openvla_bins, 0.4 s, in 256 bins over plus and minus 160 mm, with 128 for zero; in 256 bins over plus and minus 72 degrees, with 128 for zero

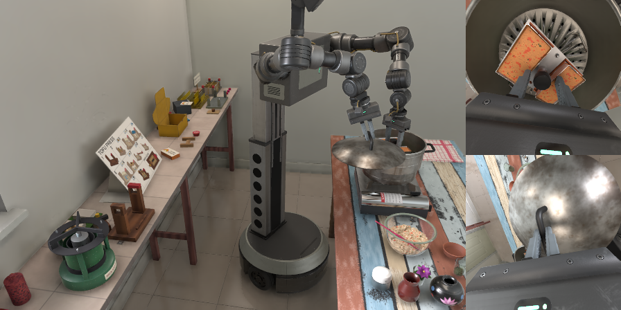R 520 -71 1424, 36 88 30, -92 27 28, 11. L 722 -60 1692, 4 89 46, -50 -38 78, 50. Base. Camera 1794, -4 -88 -46

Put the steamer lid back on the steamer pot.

135 124 135 128 127 128 0 128 119 123 128 128 128 116 128 128 128
